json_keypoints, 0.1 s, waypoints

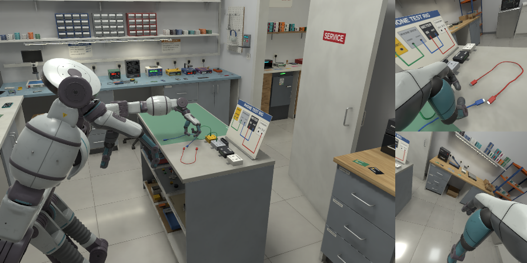R 386 -557 1402, 0 0 -100, 100 0 0, 119, tips 21 -14 152, 30 130 154, 6 130 155. L 695 634 962, -14 -26 -96, -89 46 1, 11, tips 25 -36 134, 26 -80 135, 8 -54 93. Base. Camera 488 -1377 1825, 11 92 -38, 99 -12 0
{"right": {"points": [385.6, -557.8, 1522.3, 316.4, -557.5, 1402.1, 455.4, -557.3, 1402.5], "thumb": [21.3, -13.6, 151.9], "index": [30.0, 129.6, 153.6], "middle": [5.7, 130.2, 154.5]}, "left": {"points": [711.9, 665.2, 1076.5, 680.9, 641.6, 961.9, 708.2, 627.4, 961.6], "thumb": [24.5, -36.0, 133.5], "index": [25.9, -80.1, 135.2], "middle": [8.1, -54.2, 92.8]}, "base": [0.0, 0.0, 0.000]}

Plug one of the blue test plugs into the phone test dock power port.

{"right": {"points": [386.6, -556.8, 1522.3, 317.0, -556.9, 1402.3, 456.0, -556.8, 1402.3]}, "left": {"points": [698.1, 654.6, 1056.8, 667.8, 632.1, 941.9, 694.8, 618.1, 941.5], "thumb": [24.5, -35.8, 133.6], "index": [26.1, -80.1, 135.3], "middle": [8.5, -54.3, 92.0]}, "base": [0.1, 0.5, 0.000]}
